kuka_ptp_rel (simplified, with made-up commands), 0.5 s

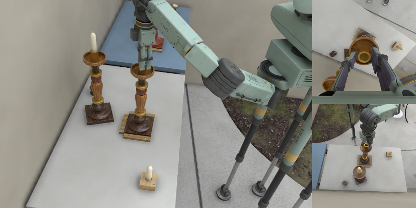R joints -30 119 73 81 62 110 111, 704 -147 355, 0 0 -100, -16 99 0, 42. Torso joints 603. Camera 893 771 978, -20 -72 -66, -98 21 7

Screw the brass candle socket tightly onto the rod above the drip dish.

PTP_REL {A1 -0.68, A2 2.29, A3 2.41, A4 0.12, A5 -2.20, A6 -2.21, A7 -55.13}
